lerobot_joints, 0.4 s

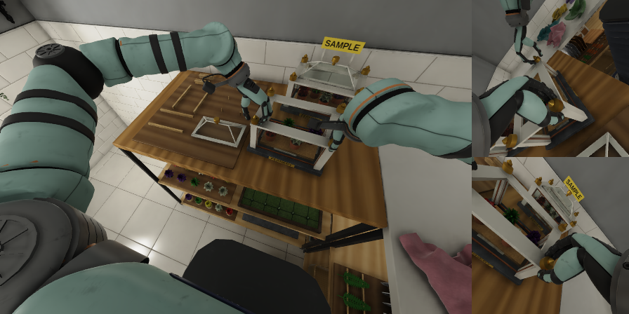R joints 87 52 -64 124 97 -123 137, 483 -99 150, 0 -1 -100, 99 -17 0, 26, tips 11 20 104, 18 59 106, 3 58 105. L joints 93 63 -77 95 142 -69 -29, 512 118 149, 0 0 -100, 2 100 0, 27, tips 13 -19 104, 20 -59 106, 5 -59 105. Torso joints 205. Base. Head 20 47. Camera 157 29 493, 50 23 -83, 34 -94 -6
{"right_j1.pos": 86.5, "right_j2.pos": 52.2, "right_j3.pos": -64.0, "right_j4.pos": 123.5, "right_j5.pos": 96.8, "right_j6.pos": -122.6, "right_j7.pos": 136.7, "right_grip.pos": 33, "right_thumb_x.pos": 11.5, "right_thumb_y.pos": 19.6, "right_thumb_z.pos": 104.2, "right_index_x.pos": 17.9, "right_index_y.pos": 58.7, "right_index_z.pos": 105.5, "right_middle_x.pos": 3.1, "right_middle_y.pos": 58.4, "right_middle_z.pos": 105.3, "left_j1.pos": 92.6, "left_j2.pos": 63.5, "left_j3.pos": -76.5, "left_j4.pos": 95.4, "left_j5.pos": 141.6, "left_j6.pos": -68.5, "left_j7.pos": -29.0, "left_grip.pos": 33, "left_thumb_x.pos": 13.1, "left_thumb_y.pos": -19.3, "left_thumb_z.pos": 104.4, "left_index_x.pos": 20.1, "left_index_y.pos": -58.5, "left_index_z.pos": 105.6, "left_middle_x.pos": 5.3, "left_middle_y.pos": -59.0, "left_middle_z.pos": 105.2, "t1.pos": 204.9, "forward.pos": 0.0, "left.pos": 0.0, "turn_left.pos": 0.0, "pan.pos": 20.1, "tilt.pos": 46.9}

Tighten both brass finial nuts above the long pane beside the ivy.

{"right_j1.pos": 74.0, "right_j2.pos": 56.1, "right_j3.pos": -50.6, "right_j4.pos": 125.0, "right_j5.pos": 87.2, "right_j6.pos": -103.0, "right_j7.pos": 93.5, "right_grip.pos": 7, "right_thumb_x.pos": 13.1, "right_thumb_y.pos": 28.4, "right_thumb_z.pos": 103.8, "right_index_x.pos": 18.0, "right_index_y.pos": 57.0, "right_index_z.pos": 105.8, "right_middle_x.pos": 4.0, "right_middle_y.pos": 57.5, "right_middle_z.pos": 105.6, "left_j1.pos": 98.8, "left_j2.pos": 69.6, "left_j3.pos": -85.5, "left_j4.pos": 108.2, "left_j5.pos": 117.2, "left_j6.pos": -49.4, "left_j7.pos": 5.2, "left_grip.pos": 23, "left_thumb_x.pos": 12.2, "left_thumb_y.pos": -21.1, "left_thumb_z.pos": 104.5, "left_index_x.pos": 20.2, "left_index_y.pos": -56.9, "left_index_z.pos": 104.7, "left_middle_x.pos": 5.3, "left_middle_y.pos": -50.5, "left_middle_z.pos": 105.2, "t1.pos": 204.6, "forward.pos": -0.1, "left.pos": 0.0, "turn_left.pos": 0.0, "pan.pos": 20.0, "tilt.pos": 47.0}
